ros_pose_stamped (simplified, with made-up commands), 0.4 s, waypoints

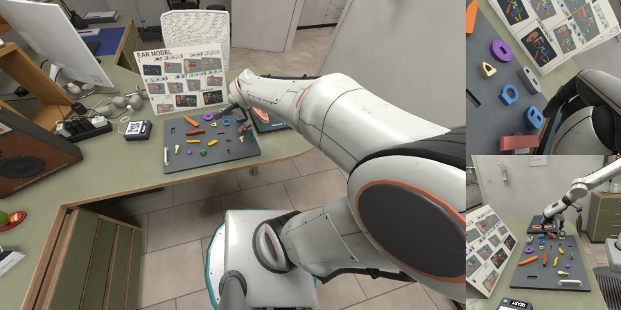R 563 107 92, 13 -28 -95, 94 34 2, 61, tips 21 9 177, 21 121 178, 9 62 105, -14 57 93, -30 56 84. Camera 12 157 602, 56 0 -83, 0 -100 0
pose: {position: {x: 0.5628, y: 0.1075, z: 0.0925}, orientation: {x: 0.569, y: 0.807, z: -0.080, w: 0.134}}
gripper: {position: 0.0614}
thumb: {thumb_x: 0.0213, thumb_y: 0.0090, thumb_z: 0.1771}
index: {index_x: 0.0212, index_y: 0.1214, index_z: 0.1782}
middle: {middle_x: 0.0091, middle_y: 0.0621, middle_z: 0.1052}
ring: {ring_x: -0.0143, ring_y: 0.0569, ring_z: 0.0930}
little: {little_x: -0.0302, little_y: 0.0558, little_z: 0.0839}

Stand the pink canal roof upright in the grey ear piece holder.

pose: {position: {x: 0.5660, y: 0.1086, z: 0.0929}, orientation: {x: 0.654, y: 0.721, z: -0.137, w: 0.184}}
gripper: {position: 0.0623}
thumb: {thumb_x: 0.0215, thumb_y: 0.0092, thumb_z: 0.1770}
index: {index_x: 0.0213, index_y: 0.1239, index_z: 0.1782}
middle: {middle_x: 0.0091, middle_y: 0.0619, middle_z: 0.1056}
ring: {ring_x: -0.0139, ring_y: 0.0573, ring_z: 0.0937}
little: {little_x: -0.0302, little_y: 0.0557, little_z: 0.0846}
